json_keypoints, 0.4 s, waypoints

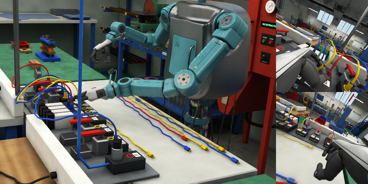R 364 -402 151, 4 26 -97, 99 -17 0, 16, tips 17 25 106, 17 69 108, 7 43 75. L 611 -78 86, 54 -76 -37, -82 -58 -1, 2, tips 18 -34 106, 19 -57 107, 7 -45 63. Base. Camera 1204 1595 633, -45 -85 -28, -89 46 6
{"right": {"points": [358.9, -433.2, 266.8, 346.4, -399.4, 150.9, 381.9, -405.5, 150.9], "thumb": [16.8, 24.9, 106.1], "index": [17.4, 68.5, 107.6], "middle": [6.6, 43.4, 74.7]}, "left": {"points": [546.0, 12.9, 130.2, 601.6, -84.6, 86.3, 619.7, -71.9, 86.4], "thumb": [17.9, -34.1, 106.0], "index": [19.3, -57.1, 106.9], "middle": [6.6, -45.2, 63.0]}, "base": [0.0, 0.0, 0.000]}

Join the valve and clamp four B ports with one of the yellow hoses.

{"right": {"points": [358.8, -433.3, 266.8, 346.3, -399.5, 150.9, 381.9, -405.5, 150.9], "middle": [6.6, 43.5, 74.8]}, "left": {"points": [544.3, 13.7, 115.1, 600.9, -83.1, 71.2, 617.2, -71.6, 71.4], "thumb": [18.6, -43.5, 101.1], "index": [20.5, -48.2, 102.6], "middle": [6.6, -44.6, 63.6]}, "base": [0.0, 0.1, 0.000]}
